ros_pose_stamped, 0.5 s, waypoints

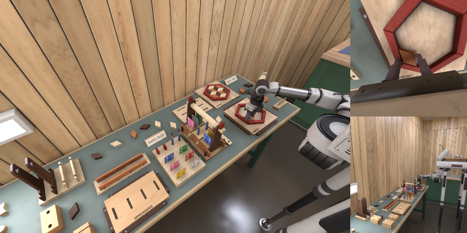R 594 -188 49, 0 0 -100, 0 -100 0, 43. Base. Camera 258 570 809, 58 -37 -72, -57 -82 -4
pose: {position: {x: 0.5944, y: -0.1876, z: 0.0488}, orientation: {x: -1.000, y: 0.001, z: 0.001, w: 0.000}}
gripper: {position: 0.0429}
base: {forward: 0.0000, left: 0.0000, turn_left: 0.000}

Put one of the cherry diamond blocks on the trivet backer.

pose: {position: {x: 0.5960, y: -0.1899, z: 0.0513}, orientation: {x: -1.000, y: 0.000, z: 0.002, w: 0.001}}
gripper: {position: 0.0000}
base: {forward: -0.0001, left: 0.0001, turn_left: 0.000}
